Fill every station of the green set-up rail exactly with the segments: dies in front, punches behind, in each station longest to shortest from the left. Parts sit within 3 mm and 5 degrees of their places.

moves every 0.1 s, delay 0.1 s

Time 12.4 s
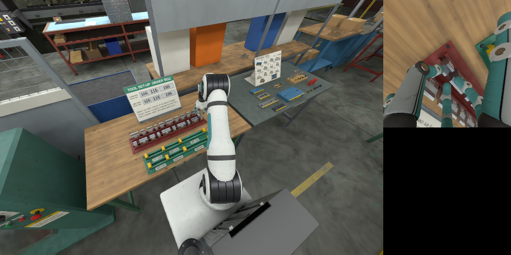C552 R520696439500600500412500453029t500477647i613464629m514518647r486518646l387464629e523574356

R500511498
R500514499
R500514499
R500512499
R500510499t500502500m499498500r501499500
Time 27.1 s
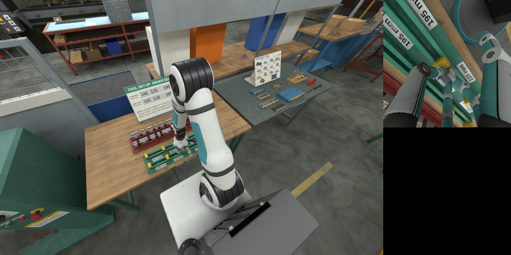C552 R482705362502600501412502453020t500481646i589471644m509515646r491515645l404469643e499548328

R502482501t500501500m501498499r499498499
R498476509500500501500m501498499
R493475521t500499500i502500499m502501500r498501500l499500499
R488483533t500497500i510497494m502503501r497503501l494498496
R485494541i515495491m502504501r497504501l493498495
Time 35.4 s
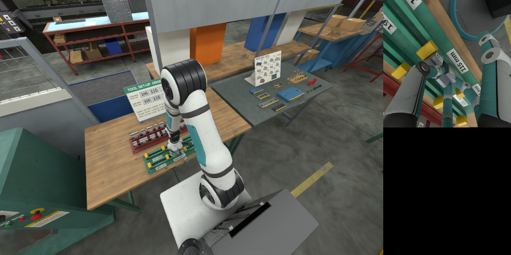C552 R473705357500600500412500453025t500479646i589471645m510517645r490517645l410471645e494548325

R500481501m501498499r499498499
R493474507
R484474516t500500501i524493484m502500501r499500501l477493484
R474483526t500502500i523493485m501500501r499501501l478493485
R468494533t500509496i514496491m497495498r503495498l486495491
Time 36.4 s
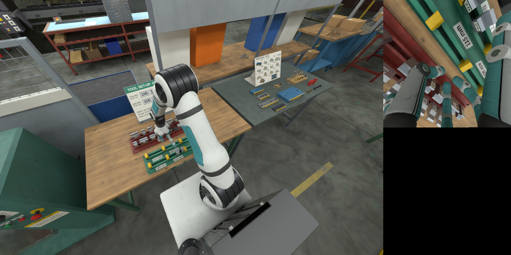C552 R449694381500600500412500453024t500480646i612464630m512516646r488516646l388464629e489553327

R470502530
R476503523
R484502516
R492500508
hold
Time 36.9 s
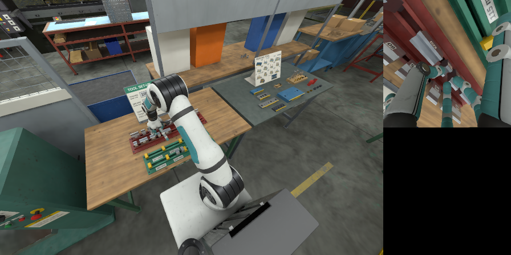C552 R436696393500600499412500453025t500480646i612464630m512517646r488516647l387463629e482564334

R501499500
R502499500
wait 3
R502499501
hold
hold
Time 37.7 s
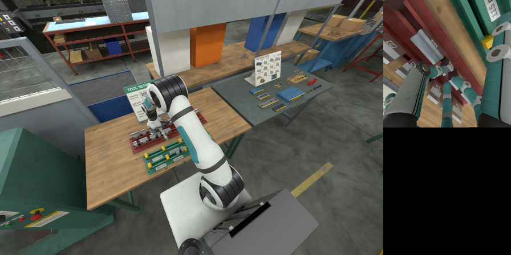C552 R435696394500600500412500453025t500480646i612464630m512517646r488516647l387463629e482564335

hold
R501505499
R501511499
R501514499
R501513499
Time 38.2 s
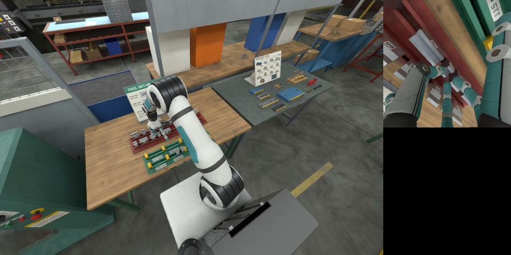C552 R435698395500600500412500453025t500480646i612464630m512517646r488516647l387463629e481566336

R501512500
R502510500t500501500m499499500r501499500
R502506499t500504500m497496500r503496500
R501504499r500501500
Rt500499500m499501500r501500500
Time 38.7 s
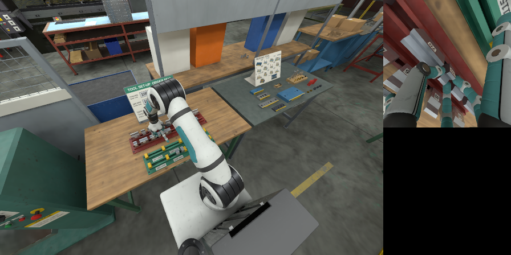C552 R435704395500600500412500453022t500481646i612464630m512515646r489515647l387463629e480569338

Rt500511493i499500501m494492494r507491494l502501502
Rt500523485i496501503m488483487r513482487l505502505
Rt500530478i493502506m484478481r516477481l506502505
Rm485479482r515479482l506502505
Ri494502505m487480483r514479483l506502505
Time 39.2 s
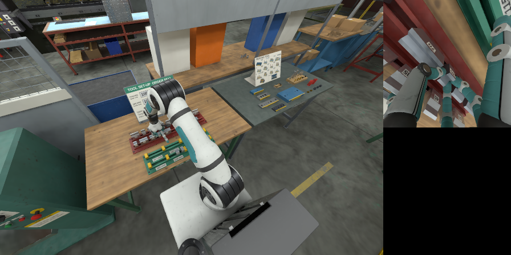C552 R435705394500600500412500453015t500483645i608465633m508512645r491512645l391465633e479570338

Ri494502505m489480485r512479484l506502505
Ri494502505m490479485l506502505
hold
hold
R501491499r511478484
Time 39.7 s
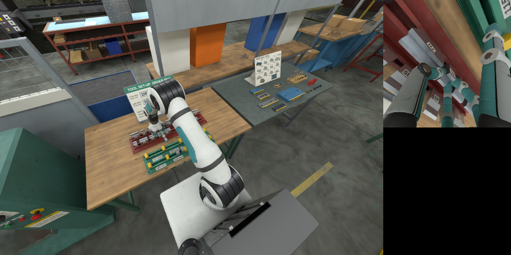C552 R435705394500600500412500453014t500483645i600467640m507512644r493512644l399467639e479570338

R502482499
R503471497m491478484r510478484
R506463491
R512465477
R518475462
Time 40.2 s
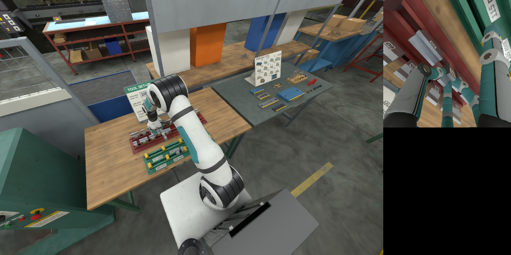C552 R436695393500600500412500453014t500483645i600468640m507512644r493512645l400468640e483562333

R520487453t500529478m492478485r509477484
R519494450
R518498448
R517499448
R516500450m493477485r508477484
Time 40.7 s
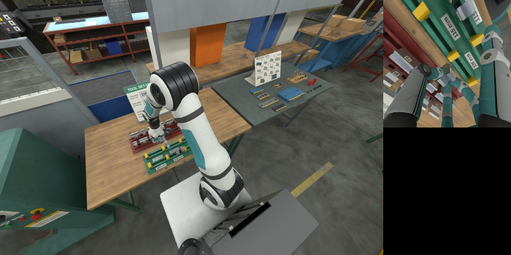C552 R445688368500600501412500453014t500483645i600468640m507512644r492512645l400468640e489547319

R514501454
R511501463
R508501473
R505501486t500530477m494477485r507476484
hold
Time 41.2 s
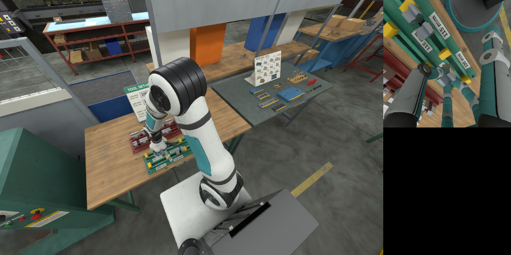C552 R451689346500600501412500453014t500483645i600468640m508512644r492512645l400468640e492541309

hold
R501498500
Rt500529478m495477486r506476485
hold
hold
R501498499
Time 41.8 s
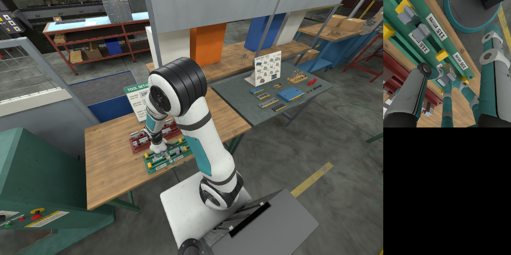C552 R451689345500600500412500453014t500483645i600468640m508512644r492512645l400468640e492541309

hold
Rt500530477m496477486r505476485
R501499500
hold
R501504500
R501513500m497477486r504476485
R501520500
R501522500
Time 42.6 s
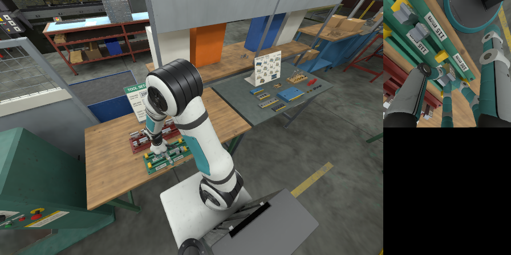C552 R451693345500600500412500453014t500483645i600468640m508512644r492512645l400468640e490542310

R501519500m498477486
R502516500
R503512500
R504509500m499477487r503476486
R503506500
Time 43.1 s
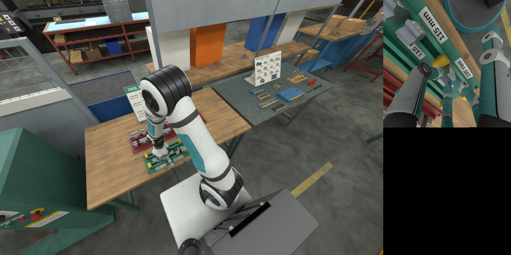C552 R451703345500600500412500453015t500483645i600468640m508512644r492512645l400468640e484548316

R502504500
R502503500
hold
Rm500476487r502476486
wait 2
Rt500517490m498488494r503488494
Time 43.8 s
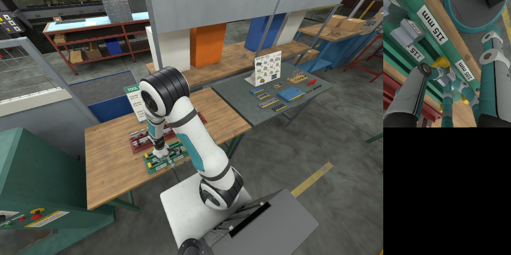C552 R451705346500600500411500453015t500483645i600468640m508512645r492512645l400468640e483550318

Rt500501500m499500500r500499500
R503499500t500499500m501500500r499500500
Rm501500500
R502500500
Rr500498499
R502498500m501498499
R502490500m501497499
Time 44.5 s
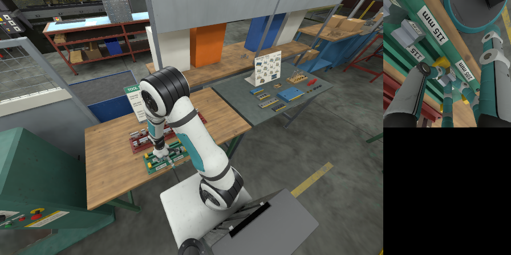C552 R451705346500600500412500453019t500481646i600468640m508515645r492514646l400468640e483550318

R500481501r499497499
R492475504m500497499
R481474509t500499500i502499499m501501500r498501500l498499499
R468483515t500497501i506498495m503504501r497505501l494498495
R460493519i509497493m503505501l492497493
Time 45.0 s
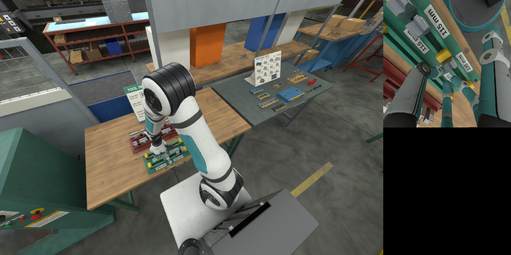C552 R447696348500600500411500453017t500481645i600468640m510512645r490512645l400468640e486546314

R456499521t500497501m503505501r497504501l493498495
R456499521500500500500
R457499520i504499496m501502501r499502501l491497492
R457499520i504499496l495498495
R457499521l495498495
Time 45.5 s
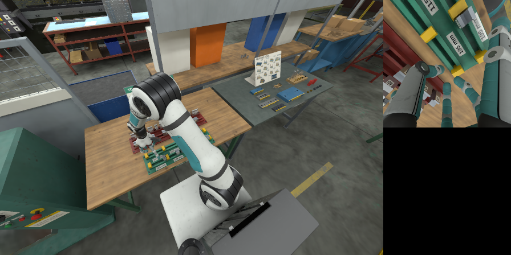C552 R424694359501600500411500453029t500477647i608465633m513518646r487518646l392465634e476555318

R457499521i502499498
R460501519
R463502517
R471502514
R480502510
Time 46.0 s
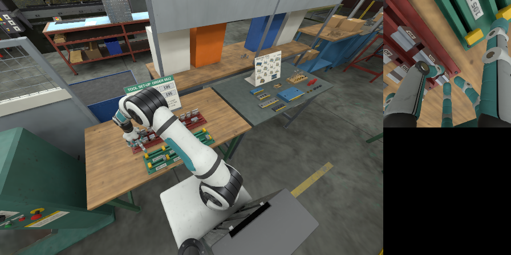C552 R401695370501600500412500453030t500477647i607465635m514519647r487519647l388463629e466569323

R490501505
hold
hold
hold
hold
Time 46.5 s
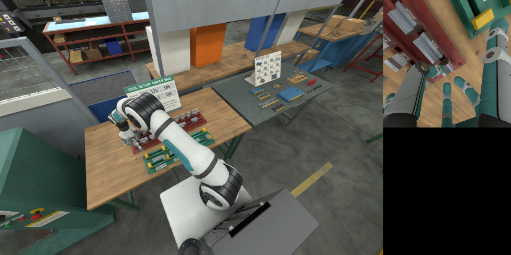C552 R395696373500600500412500453030t500477647i607465635m514519647r487519647l388463629e463574324

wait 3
R502498501
hold
R501499500
hold
R501502499
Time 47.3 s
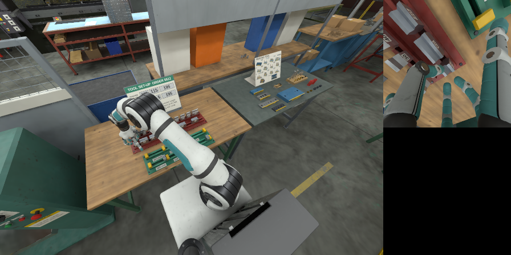C552 R395696373500600500412500453030t500477647i607465635m514519647r487519647l388463629e463574324

R501508499
R501513499
R501514500
R502512500
R502511500
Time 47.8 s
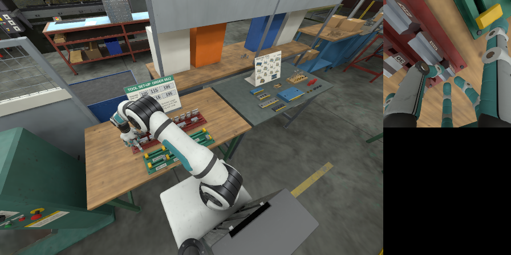C552 R395702373500600500412500453030t500477647i607465635m514519647r487519647l388463629e461577325

R501508499t500503500i506498494m498497500r502497500
R501504499t500505500m497496500r503496500
R502501500t500505500m497496500r503495500
R502500500t500506497i505499496m497496497r503495497
Rt500517489i502499498m491486490r509486490l504501503
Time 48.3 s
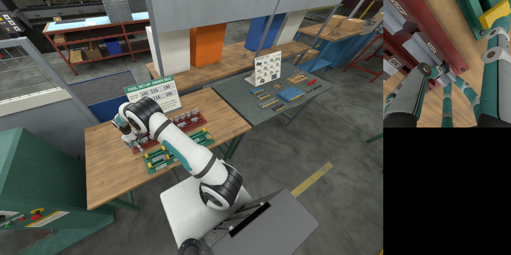C552 R395705373500600500412500453025t500480647i608465633m512517648r489517648l388463629e461580326

Rt500527481i498501501m486479484r514478483l506502505
Rt500529479i495502504m485477483r515477482l506502505
Rt500529478i495502504m487477483r514477482l506502505
Ri497501502r513476483l506502505
Rt500529479i499500501m489476484r511476483l506502504
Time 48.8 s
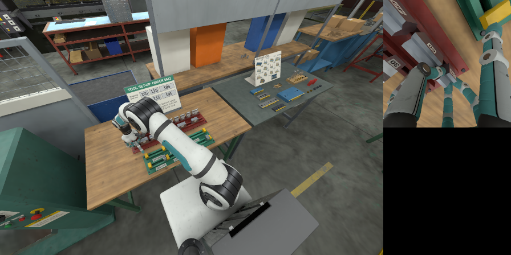C552 R395706373500600500412500453020t500482645i602467639m508516645r492516645l394465635e461580326

Rl506502504
Ri501499499l506502504
Rm490476483r510475483l506502504
Rl507502504
hold
R501498498m491475483l507502504
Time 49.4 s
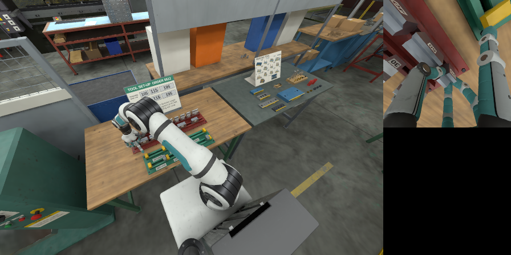C552 R395705373500600500412500453020t500482645i597468642m508516645r492516645l402468640e461580326

hold
Rr509474483l506502503
hold
hold
R502492499m492475484r508474483
R502483498
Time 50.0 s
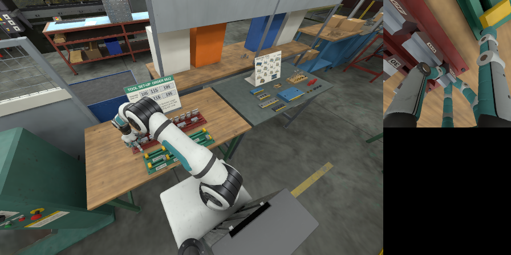C552 R395705373500600500411500453020t500482645i597468642m508516645r492516645l404468641e461580326

R503472497
R506464494
R514465483m493474484l503501502
R524472473r507474484l503501502
R533483468
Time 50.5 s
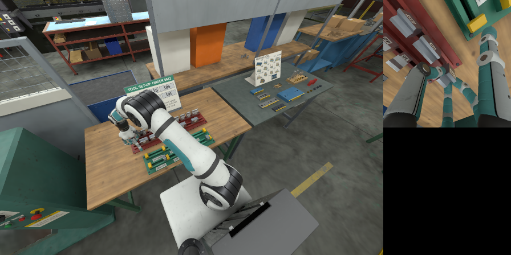C552 R398692369500600500412500453020t500481645i597468642m509515645r491515645l408470643e465568321

R539493468
R543498470
R544498472t500530478m494475484r506474484
R545498474
R546499476
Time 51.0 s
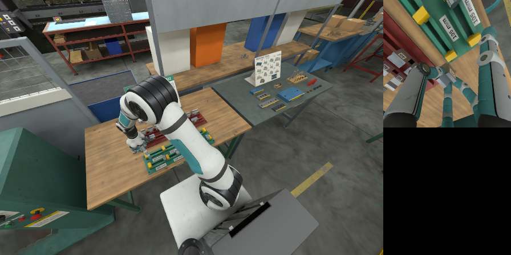C552 R418688353500600500411500453020t500481646i597468642m509515645r491515645l411471645e477552313

R544500478m495475485
R540500481
R533501485
R525501489m496475485r505474484
R513500494
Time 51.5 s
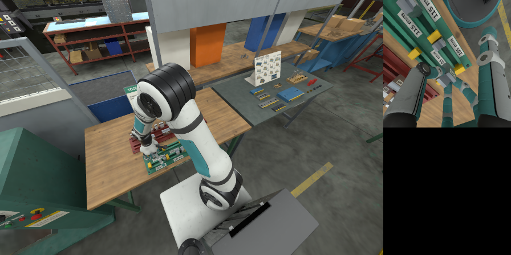C552 R439689342500600500412500453020t500481646i597468642m509515645r491515645l411471645e487543307

R505499498
hold
Rr504474485
hold
Rm497474485r503474485
R501498500
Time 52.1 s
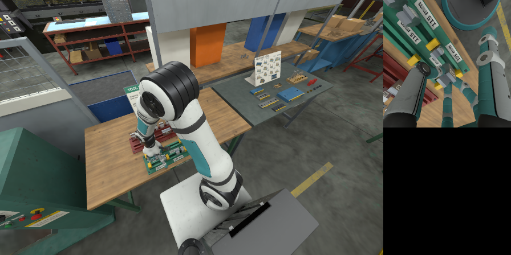C552 R442689340500600500412500453020t500481646i597468642m509515645r491515645l411471645e488542307

R501499500
R501499500
hold
Rm498475485r502474485
hold
R501504500
R501513500m499475486
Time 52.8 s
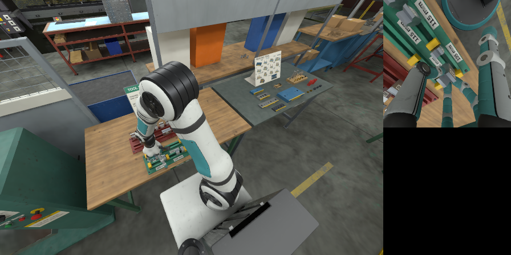C552 R442689340500600500412500453020t500481646i597468642m509515645r491515645l411471645e488542307

R501520499
R501521499
R501519499
R502516500
R502512500t500531477m500475486r501474485
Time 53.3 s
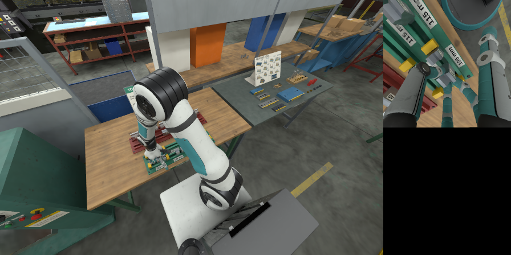C552 R442700340500600500412500453020t500481646i597468642m509515645r491515645l411471645e482548311

R502509500
R502506500
R501504500
R501502499m501475487r500474486
hold
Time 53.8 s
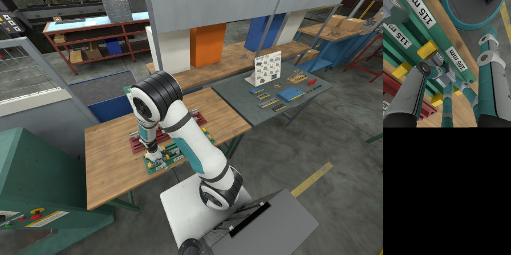C552 R442705341500600500412500453020t500480646i597468642m509514645r491514645l411471645e478551314

hold
R502499500t500525484i502500499m498481490r503481490
R503499500t500509495i501500500m499494497r501494497
Rt500499500m501500500r499500500
Rm501500500r499500500
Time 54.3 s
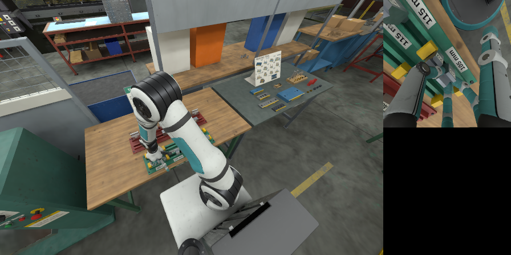C552 R442705341500600500412500453021t500480646i597468642m509515645r491515645l411471645e478551314

Ri499500500m501500500r499500500
R502500500t500500499i499500501
R502499500i501499499m502499500l498500499
R502495500m502499499r499499499
R502490500i500500501
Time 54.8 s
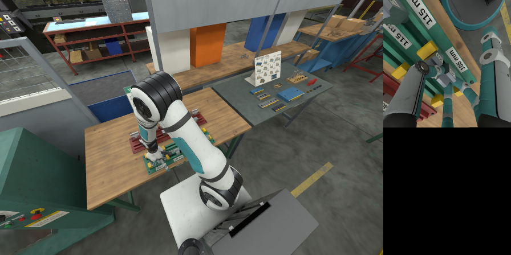C552 R442705341500600500412500453025t500478645i597468642m510517646r490517646l410471645e478551314

R501484500500504500500i498501502r499499499
R500480500500508500500t500498500i499501501m502501499r498501499
R498479502500512500500t500496501i505499497m503504501r496504501l494498497
R496480506500515500500t500496501i508498495r496505501l486495492
R492483511500517500500t500497501i512496491m503504502r497504502l485495490
